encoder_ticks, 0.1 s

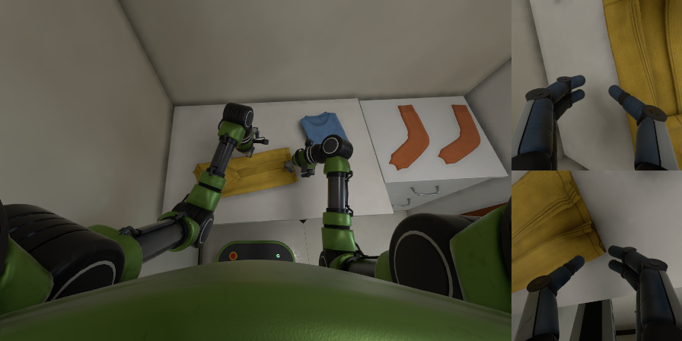R joints 5 -6 108 43 -94 100, 442 -170 855, 4 4 -100, -16 -99 -5, 33, tips 0 -26 146, 12 24 147, -12 24 147. L joints -21 13 92 9 -113 9, 559 8 887, 47 -24 -85, -85 15 -51, 33, tips 0 26 145, 12 -24 146, -12 -24 147. Torso joints 675. Base. Camera 93 -1 1657, 40 0 -91, 0 -100 0
2101,1979,3279,2533,974,3189,33,0,-26,146,12,24,147,-12,24,147,1805,2201,3091,2156,763,2155,33,0,26,145,12,-24,146,-12,-24,147,675,0,0,2048

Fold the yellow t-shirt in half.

2104,1986,3261,2540,944,3136,33,0,-26,146,12,24,147,-12,24,147,1807,2224,3055,2214,761,2298,33,0,26,145,12,-24,146,-12,-24,147,675,0,0,2048
